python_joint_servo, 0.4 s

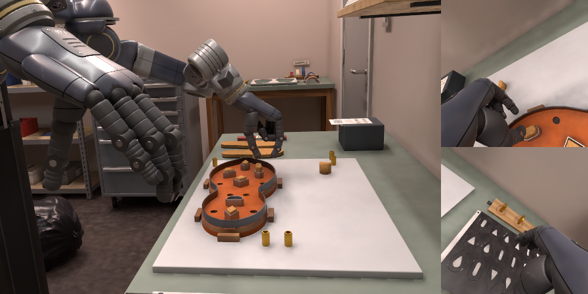R joints 85 69 -48 102 71 -97 2, 418 -443 215, 0 0 -100, 100 0 0, 96, tips 15 -12 123, 21 106 124, 4 106 125, -13 107 122, -28 104 102. L joints 39 69 -84 109 35 -93 79, 498 128 84, 1 -4 -100, -97 -26 0, 10, tips 15 -29 124, 15 -65 126, 7 -44 72, -10 -41 64, -21 -39 59. Torso joints 572. Base. Camera 593 -780 331, -20 95 -24, 98 20 -6
right.servo_j([1.482, 1.206, -0.836, 1.788, 1.246, -1.686, 0.033])
right.gripper.move(0.096)
right.move_thumb(0.015, -0.012, 0.123)
right.move_index(0.021, 0.106, 0.124)
right.move_middle(0.004, 0.106, 0.125)
right.move_ring(-0.013, 0.107, 0.122)
right.move_little(-0.028, 0.104, 0.102)
left.servo_j([0.678, 1.209, -1.473, 1.906, 0.618, -1.618, 1.373])
left.gripper.move(0.010)
left.move_thumb(0.015, -0.029, 0.124)
left.move_index(0.015, -0.065, 0.126)
left.move_middle(0.007, -0.044, 0.072)
left.move_ring(-0.010, -0.041, 0.064)
left.move_little(-0.021, -0.039, 0.059)
torso.move(0.572)
base.move(0.000, 0.000, 0.000)

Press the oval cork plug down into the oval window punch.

left.servo_j([0.686, 1.175, -1.510, 1.890, 0.575, -1.585, 1.377])
left.move_thumb(0.015, -0.030, 0.124)
left.move_index(0.015, -0.064, 0.125)
left.move_middle(0.006, -0.044, 0.075)
left.move_ring(-0.010, -0.040, 0.065)
